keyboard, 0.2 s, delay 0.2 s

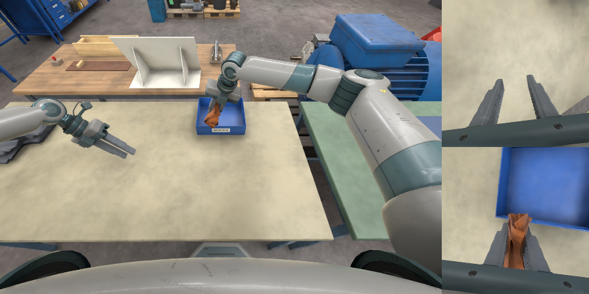R -33 539 568, -30 94 17, 95 31 -2, 24. L -370 574 379, 53 85 0, 85 -53 0, 44. Base. Head 0 54. Camera 704, 0 81 58, 100 0 0

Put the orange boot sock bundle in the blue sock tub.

R> a2 f8 w26 i1 q1 j4 x3
